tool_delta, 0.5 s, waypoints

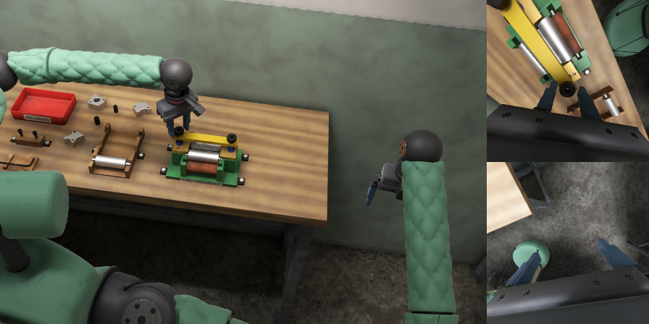R 429 993 731, 0 100 0, 97 0 -25, 110. L -127 1079 1046, 0 100 0, -81 0 -59, 40. Base. Camera 1228, 4 76 65, 100 -6 0

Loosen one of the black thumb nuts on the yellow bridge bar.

R500500500500500500500 L499500501500500628500
